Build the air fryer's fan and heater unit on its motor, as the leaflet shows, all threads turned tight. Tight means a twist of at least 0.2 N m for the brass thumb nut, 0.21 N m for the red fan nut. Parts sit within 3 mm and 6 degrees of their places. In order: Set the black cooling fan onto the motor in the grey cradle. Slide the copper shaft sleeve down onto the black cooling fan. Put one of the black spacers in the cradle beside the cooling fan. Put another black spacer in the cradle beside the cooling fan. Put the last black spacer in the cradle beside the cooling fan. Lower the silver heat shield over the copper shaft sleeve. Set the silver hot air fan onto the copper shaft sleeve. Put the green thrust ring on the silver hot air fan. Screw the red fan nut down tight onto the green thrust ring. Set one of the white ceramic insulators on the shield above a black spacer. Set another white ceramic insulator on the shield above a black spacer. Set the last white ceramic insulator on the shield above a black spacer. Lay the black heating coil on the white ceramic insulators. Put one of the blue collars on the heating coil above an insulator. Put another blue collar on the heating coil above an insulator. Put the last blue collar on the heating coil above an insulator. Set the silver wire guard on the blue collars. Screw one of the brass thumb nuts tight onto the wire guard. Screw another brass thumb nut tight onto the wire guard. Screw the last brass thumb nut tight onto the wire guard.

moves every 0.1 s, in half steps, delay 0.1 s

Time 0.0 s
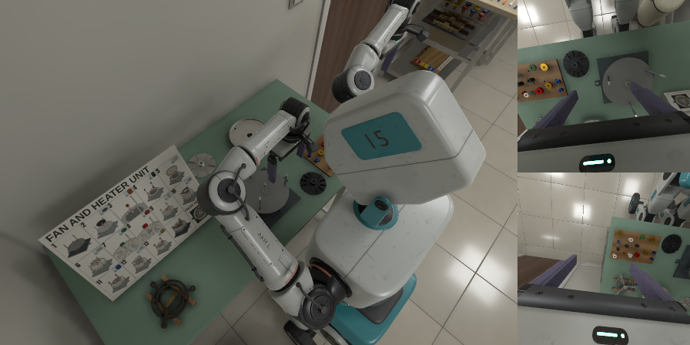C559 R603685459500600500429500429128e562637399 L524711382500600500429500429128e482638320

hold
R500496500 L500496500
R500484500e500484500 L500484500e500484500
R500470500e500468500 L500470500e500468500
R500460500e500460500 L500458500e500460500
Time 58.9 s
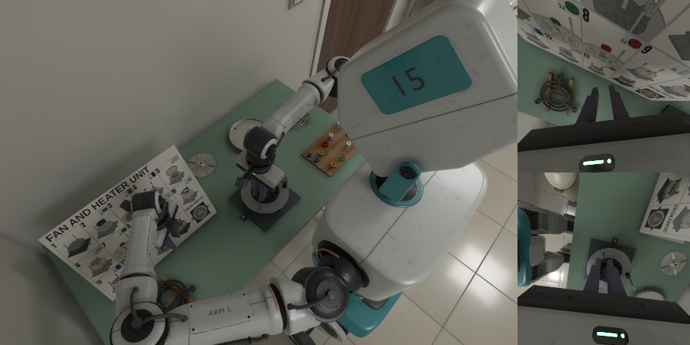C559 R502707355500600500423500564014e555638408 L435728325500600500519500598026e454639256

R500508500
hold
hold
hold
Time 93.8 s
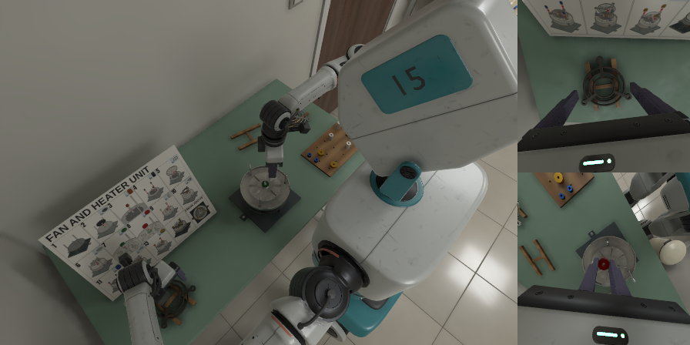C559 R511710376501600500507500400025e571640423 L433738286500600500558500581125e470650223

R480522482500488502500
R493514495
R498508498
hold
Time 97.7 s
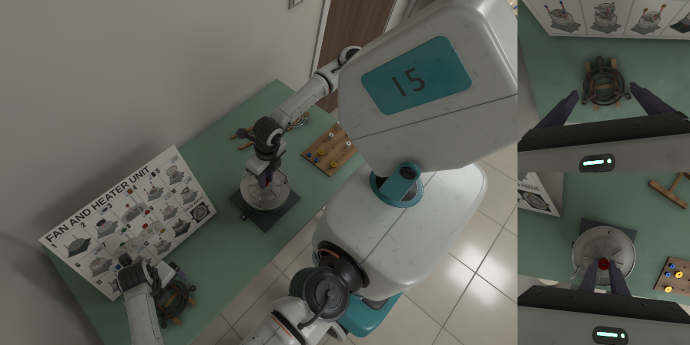C559 R507718372500600500580500560025e565637418 L433738286500600500558500581125e470651223

R500504500500610500500
R500504500500612500500
R500502500500612500500
R500500500500604498510e497484494
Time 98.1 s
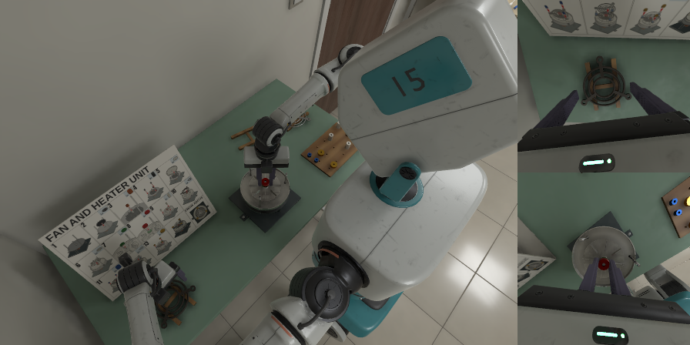C559 R507718372500600500600500490025e565636418 L433738286500600500558500581125e470651223

R500500500500564498500
hold
R500500500500502500500
R500500500500492500500
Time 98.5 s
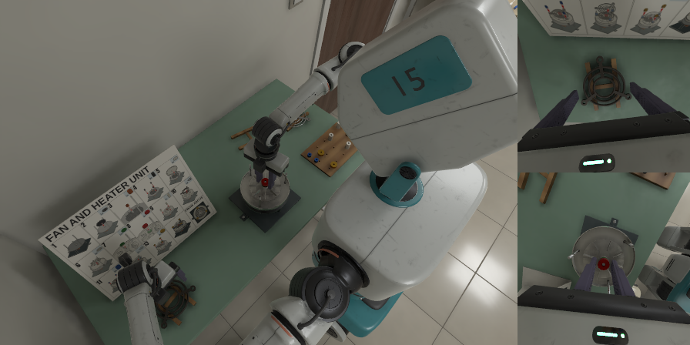C559 R507719372500600500583500444035e564634417 L433738286500600500558500581125e470650223

R500500500500452500500
R500500500500412500500
R500500500500394500500
R500500502500390500500
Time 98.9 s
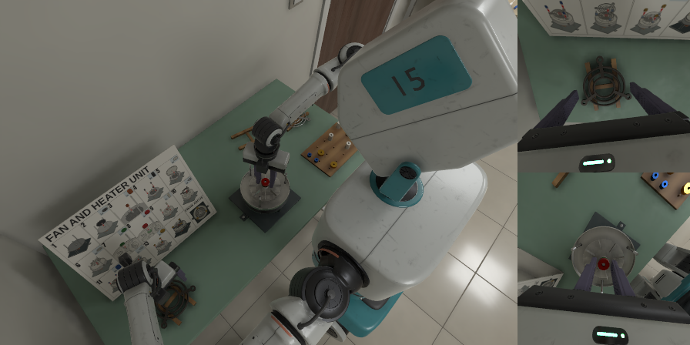C559 R507719372500600500597500476035e564635417 L433738286500600500558500581125e470650223

R500500502500390500500
R500500500500390500500
R500500500500390500500
R500500500500390500500
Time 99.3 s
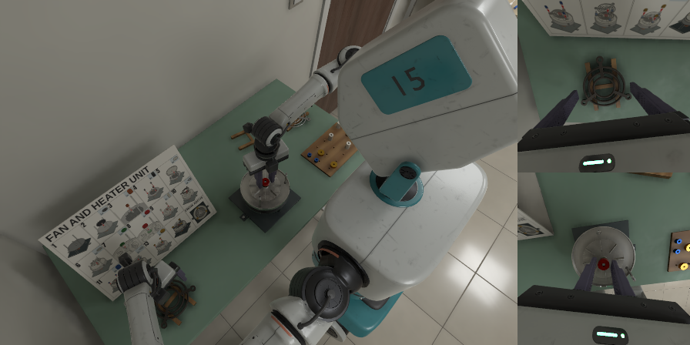C559 R507719372500600500576500565035e564638418 L433738286500600500558500581125e470650223

R500500500500392500500
R500500500500392500500
R500500500500390500500
R500500500498390500500e502500502
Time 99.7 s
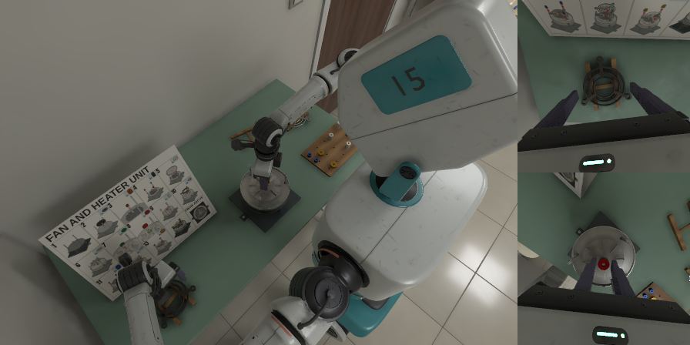C559 R507718372500600501502499600035e565641419 L433738286500600500558500581125e470650223

R500500500498390500500
R500500500500390500500
R500500498500390500500
R500500498500390500500
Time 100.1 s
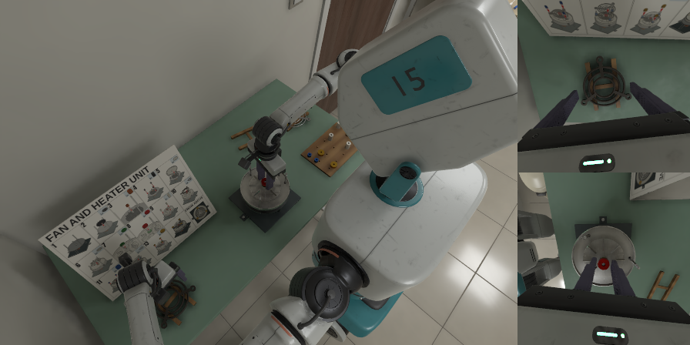C559 R507719372500600500434500575035e565641419 L433738286500600500558500581125e470650223

R500500500500390500500
R500500502500390500500
R500500500500390500500
R500500500500390500500
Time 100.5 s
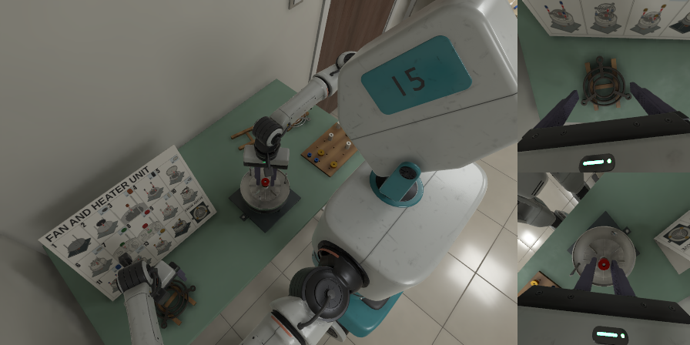C559 R507718372500600500400500500035e565643419 L433738286500600500558500581125e470650223

R500500500500390500500
R500500500500392500500
R500500500500392500500
R500500500500390500500
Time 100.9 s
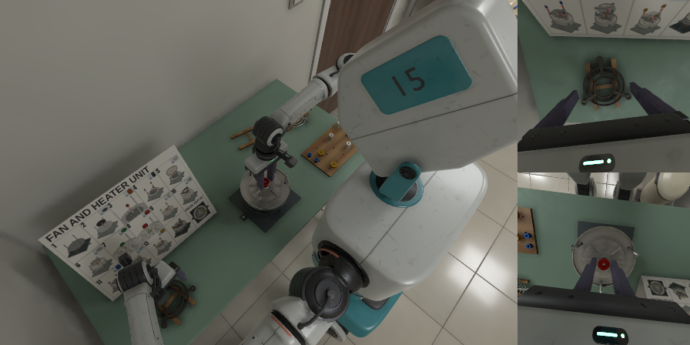C559 R507718372500600500434500425035e565644419 L433738286500600500558500581125e470650223

R500502500500390500500e498498498
R500500500500398500465
R500500500500436500500
hold
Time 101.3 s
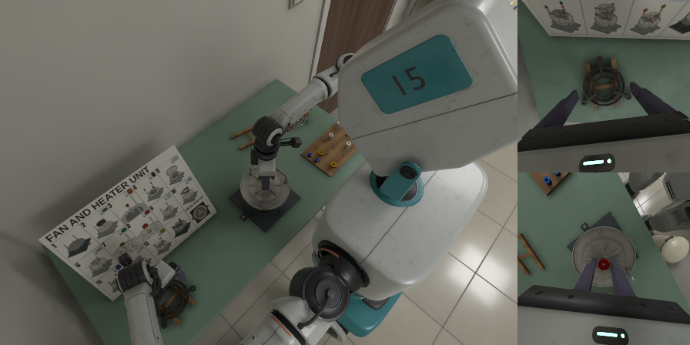C559 R507718372500600499510499400035e565645419 L433738286500600500558500581125e470650223

hold
hold
hold
hold
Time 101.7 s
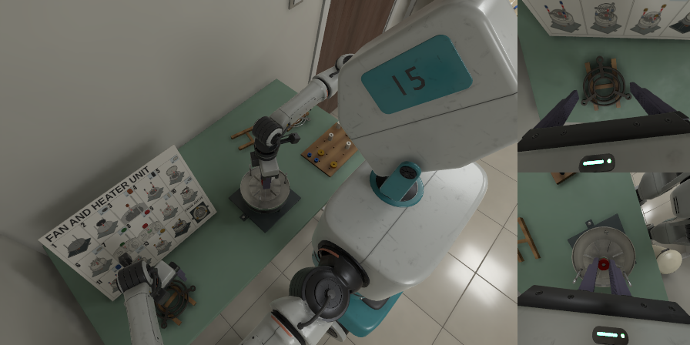C559 R507719372500600500519499402025e565645419 L433738286500600500558500581125e470650223

hold
R500500500500546500500
R500500500500594500500
R500500500502608500500
R500500500502610500500
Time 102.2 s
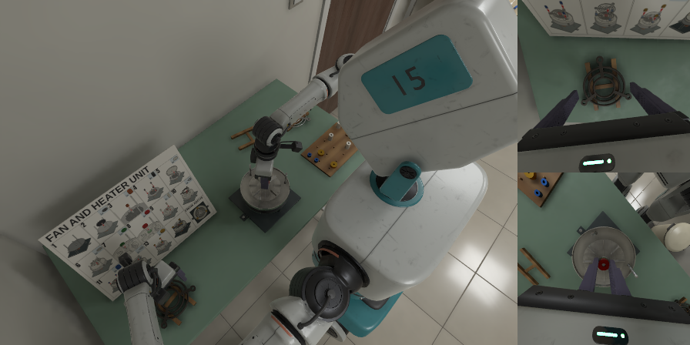C559 R507719372500600500463500407025e565644419 L433738286500600500558500581125e470650223

R500500500500610500500
R500500500500610500500
R500500500500610500500e500486498
R500500500500610500500
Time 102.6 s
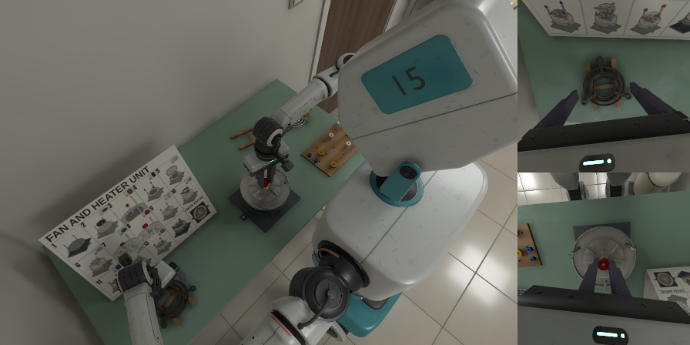C559 R507719372500600500406500466025e565643419 L433738286500600500558500581125e470650223

R500500502500610500500
R500500502500610500500
R500500502500610500500
R500500502500610500500
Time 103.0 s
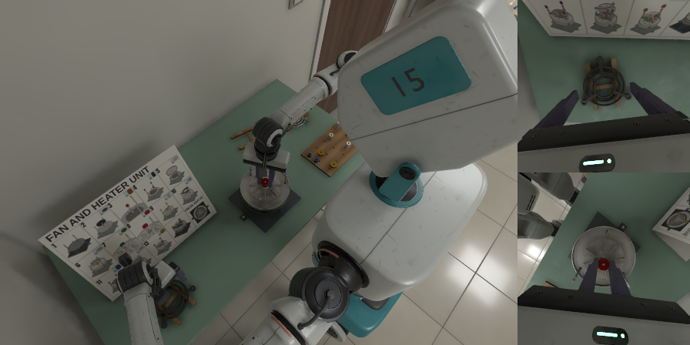C559 R507719372500600500408500538025e565642419 L433738286500600500558500581125e470651223

R500500500500610500500
R500500500500610500500
R500500500500610500500
R500500500500610500500
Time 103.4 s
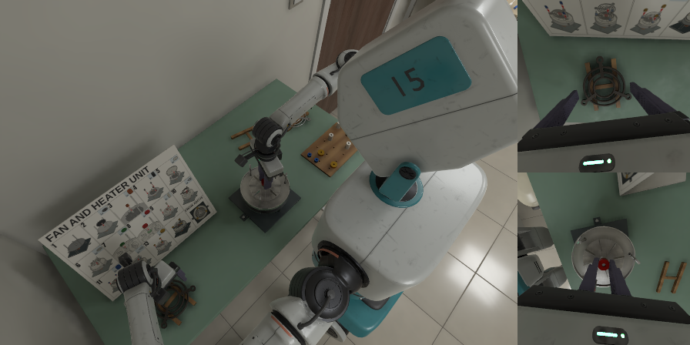C559 R506719372500600500478500597025e565641419 L433738286500600500558500581125e470651223

R502500500500610500500
R502500500500610500500
R502500500500610500500e500486498
R500500500498610500500
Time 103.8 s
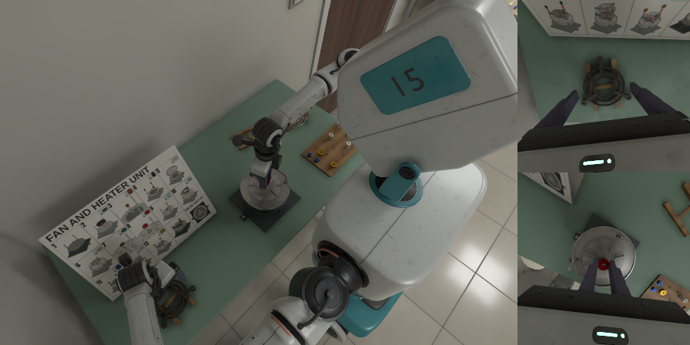C559 R506719372500600500558500581025e564639418 L433738286500600500558500581125e470650223

R500500500498610500500
R500500500500610500500
R500500500500610500500
R500500500500610500500
